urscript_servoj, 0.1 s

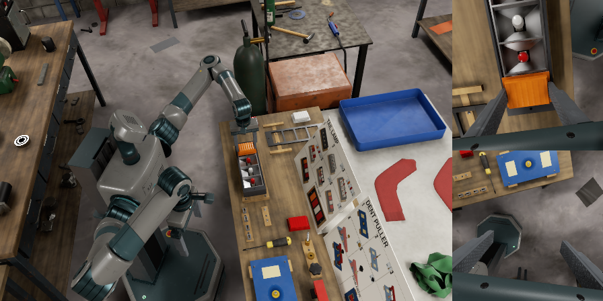R joints 148 48 -101 100 -45 115 -122, 416 -298 446, 0 0 -100, 0 -100 0, 128. L joints 124 77 -117 135 99 -89 -12, 400 392 81, 0 0 -100, -92 -38 0, 75. Torso joints 628. Base. Camera 805 -856 1541, -25 62 -75, 96 26 -11
servoj([2.5874, 0.8422, -1.7587, 1.7413, -0.7774, 2.0061, -2.1257]) # right
rq_move(0) # right
servoj([2.1634, 1.3501, -2.0416, 2.3528, 1.7316, -1.5589, -0.2060]) # left
rq_move(106) # left
set_torso([0.628])
set_base([0.000, 0.000, 0.0000])

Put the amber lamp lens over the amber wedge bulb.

servoj([2.1458, 1.3521, -2.0483, 2.3562, 1.7114, -1.5442, -0.2045]) # left
rq_move(126) # left
set_base([0.000, 0.000, -0.0003])
